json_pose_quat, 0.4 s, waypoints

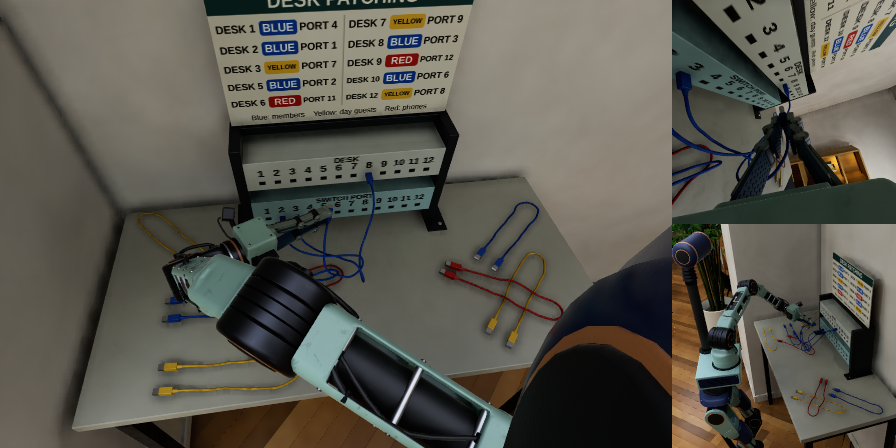R 534 279 200, 60 -79 -12, -1 -15 99, 11. Base. Camera -2 252 820, 64 -1 -77, 1 -100 2
{"arm": {"position": [0.534, 0.279, 0.200], "rotation": [0.620, 0.719, 0.202, 0.241], "gripper": 0.011}, "base": [0.000, 0.000, 0.000]}

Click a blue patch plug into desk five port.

{"arm": {"position": [0.568, 0.287, 0.197], "rotation": [0.635, 0.650, 0.292, 0.299], "gripper": 0.000}, "base": [-0.001, 0.001, 0.000]}
